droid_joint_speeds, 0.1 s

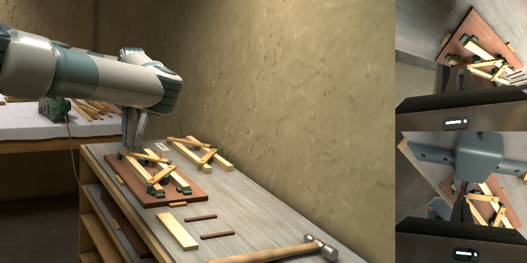R joints 77 -10 -84 74 75 -94 42, 557 200 97, 0 0 -100, 65 -76 0, 2. L joints 69 40 -75 77 110 -96 -103, 580 220 80, -45 -39 -80, 65 -76 0, 13. Torso joints 800. Base. Camera -34 -1132 582, 51 81 -29, 85 -51 9

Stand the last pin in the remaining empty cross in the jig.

[0.00, 0.00, 0.00, 0.00, 0.00, 0.00, 0.00, 1.00, -0.01, 0.01, 0.00, 0.04, 0.00, 0.02, 0.02, 0.90, 0.000, 0.000, 0.000, 0.00]
